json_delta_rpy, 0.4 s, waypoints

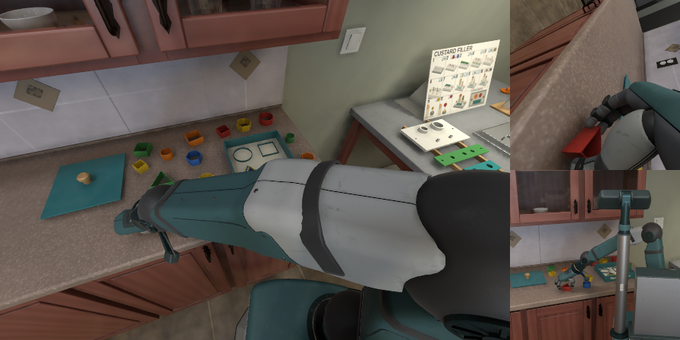R 221 475 936, 42 9 -90, -21 98 0, 40, tips 15 18 124, 24 72 125, 6 74 125. Base. Head 6 50. Camera 17 182 1426, 64 7 -76, 11 -99 0

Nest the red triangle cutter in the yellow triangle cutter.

{"arm": {"position": {"x": 0.8, "y": 1.0, "z": 0.6}, "rotation": {"roll": -1.7, "pitch": 9.7, "yaw": -11.4}, "grip": 0.38, "thumb": {"thumb_x": 0.0, "thumb_y": 2.7, "thumb_z": -0.5}, "index": {"index_x": -0.1, "index_y": 0.0, "index_z": -0.4}, "middle": {"middle_x": 0.0, "middle_y": -1.4, "middle_z": -0.3}}, "base": {"forward": 0.1, "left": 0.0, "turn_left": 0.0}}
